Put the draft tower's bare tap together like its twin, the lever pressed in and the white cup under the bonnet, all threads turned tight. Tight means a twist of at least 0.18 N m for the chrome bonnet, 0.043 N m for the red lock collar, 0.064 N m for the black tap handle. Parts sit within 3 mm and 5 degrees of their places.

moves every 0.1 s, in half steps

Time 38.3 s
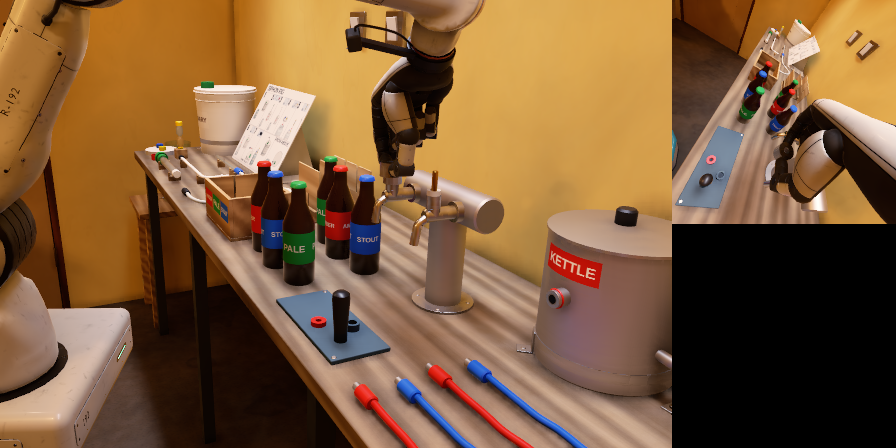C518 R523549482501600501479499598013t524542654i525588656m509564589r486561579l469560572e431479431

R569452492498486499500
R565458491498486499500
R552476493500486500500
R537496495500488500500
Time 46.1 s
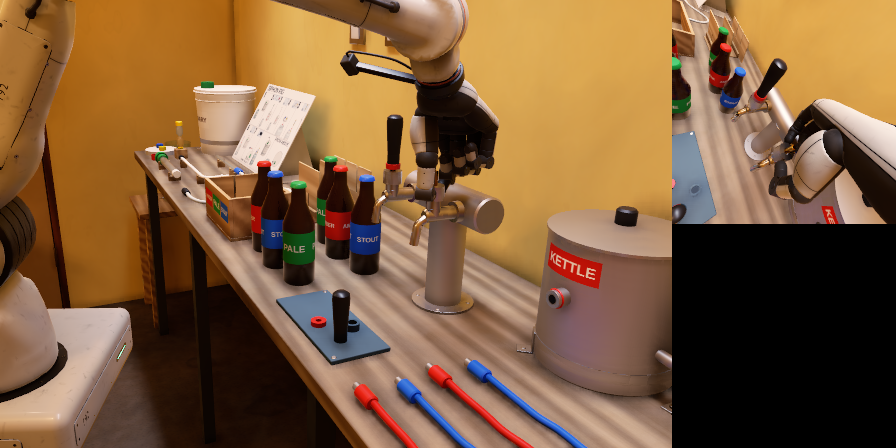C518 R539558480502600499539500592021t524537655i524597657m509562605r486557594l470555585e429478430

R497498501502416501500
R497498501501416503500t501505500i501495500
R497498501500422504500
R497500501500440504500i501494500
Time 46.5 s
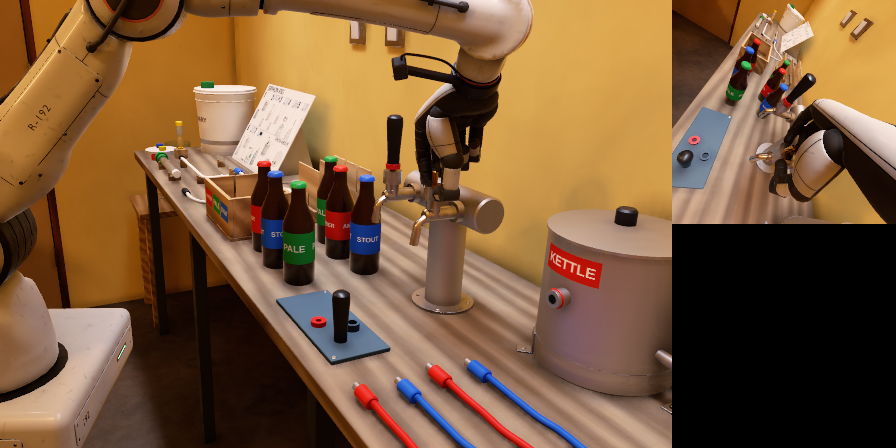C518 R538558480502600500479500598016t524540655i525593657m509562605r486557594l470555585e447489432

R497500501501472503500t499497500i500494500
R497498501t499497500i500494500
Rt500501499i500498499
Rt501506498i501495497m500500496r500501497l500501497
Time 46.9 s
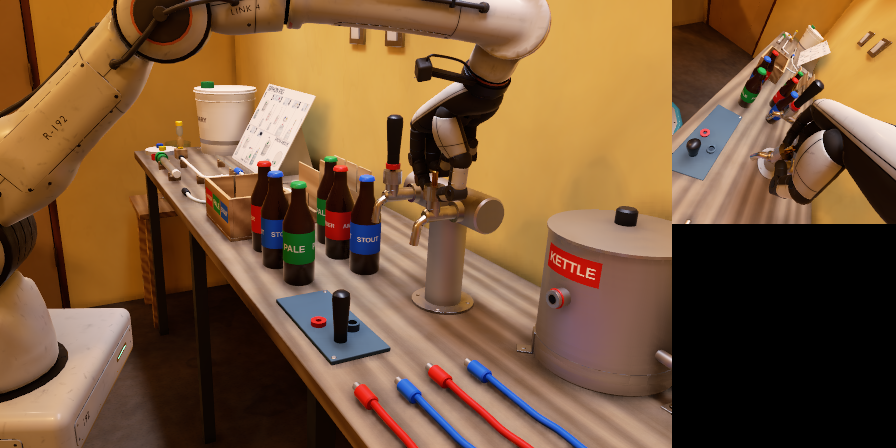C518 R538558481501600500467500594016t524538655i525589657m509562605r486557594l470555585e451493433

Rr500500496l501500496
Rt500504499i501496498m500500495r500500496l501501496
Rt500505499i501494498m500500495r500500496l501501496
Rr500500496
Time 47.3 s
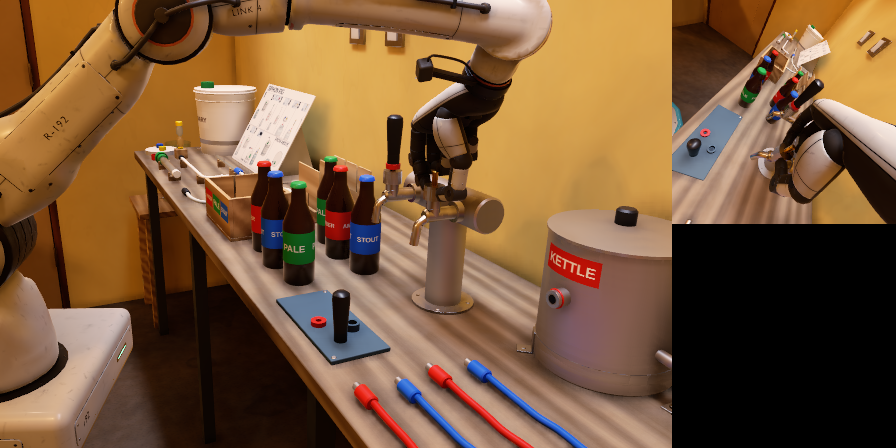C518 R538558481501600500467500594014t524540654i525589657m509562599r486557588l470557580e451493433

R496496500m500500496r500501496l500501497
Rm500500496r500501496l500501497
hold
R497496498t501507498i501494497m500500496r499501496l500501497
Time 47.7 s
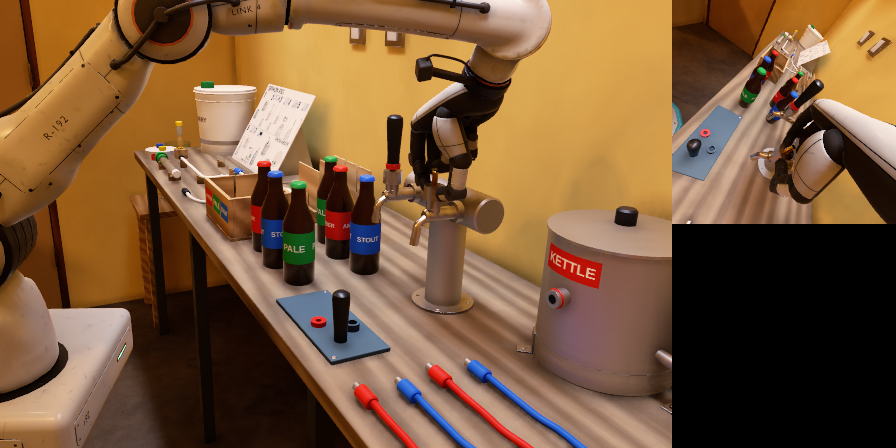C518 R538558481501600500467500594014t524540655i525588657m509562594r487558584l470558576e451493433

Rt501508497i501493497m500501496l500501497
R497496498500504500500t501510497i501491496r499501497
R497498498500530500500t501511496i502490495m500502498r500502498
R498498496500560500500t502512496i502489495
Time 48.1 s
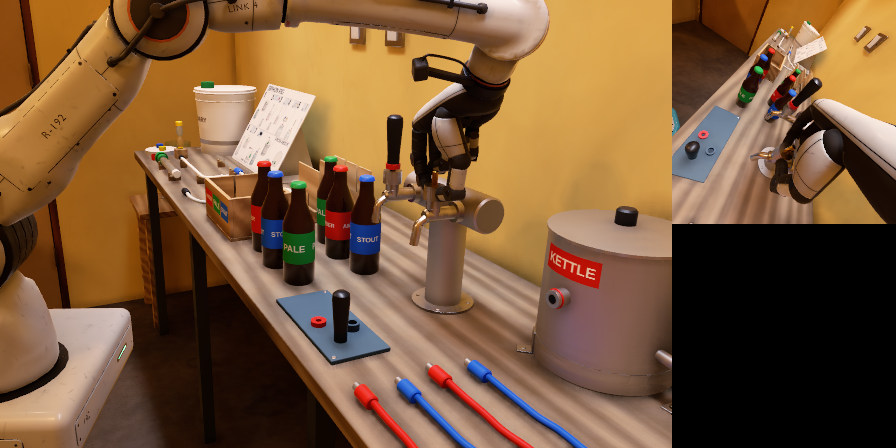C518 R538559481500600500476500597014t523541654i525587656m509563590r486559580l469559573e449491433

R499496494501580498500r500502499l500500499
R499498494501586498500
R496498495502582497500
R496498495500580496500
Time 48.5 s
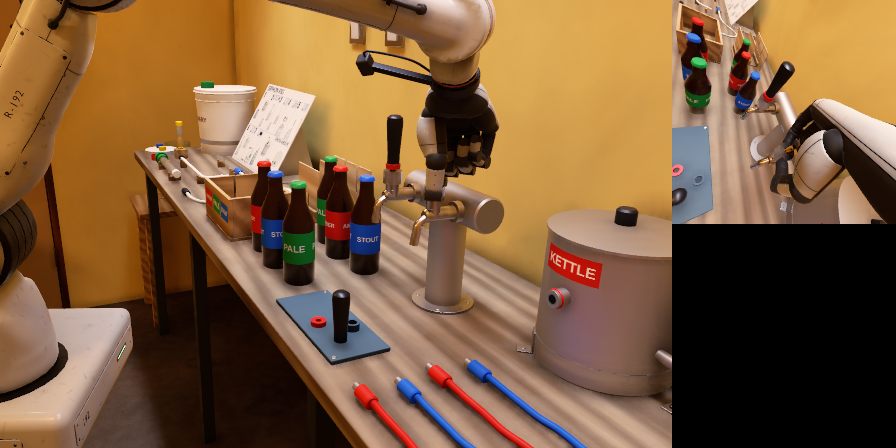C518 R538558480499600500536500593014t523541654i525588656m509564589r486561579l469559572e431479430

R496498495500572496500
R495498497500564496500
R495498497499558497500
R495500497499554497500
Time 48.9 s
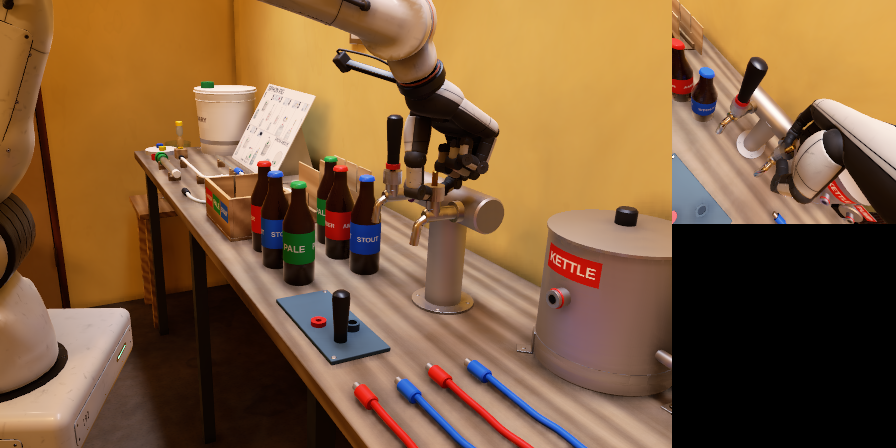C518 R538558480499600501576500565014t523541654i525588656m509564589r486561579l469559572e418473430

R495500497499552497500
R495498497499548497500
R494500498498546499500
R494500498498548499500
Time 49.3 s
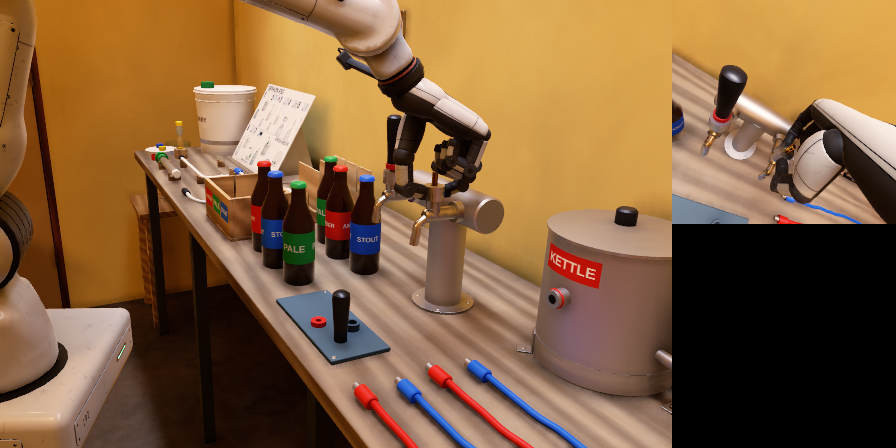C518 R538558479500600502593500536013t523541654i525588656m509564589r486561579l469559572e412472431

R494500498498548499500
R494500498498550499500
R494500498497554501500
R494500498497564501500
